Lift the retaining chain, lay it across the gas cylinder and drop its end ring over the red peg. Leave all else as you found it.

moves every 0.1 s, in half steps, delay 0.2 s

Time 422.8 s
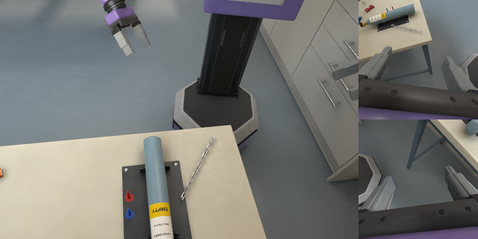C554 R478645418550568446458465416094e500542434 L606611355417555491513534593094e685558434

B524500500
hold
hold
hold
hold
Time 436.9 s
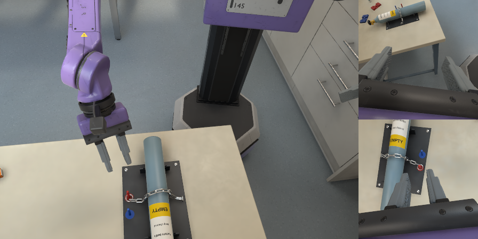C554 R477637314523586454411500455032e457575422 L604612340417555492513534593094e683558418

hold
hold
hold
hold
hold
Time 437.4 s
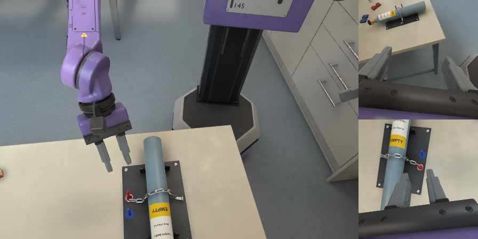C554 R477637314523586454411500455032e457575422 L604612340417555492513534593094e683558418

done
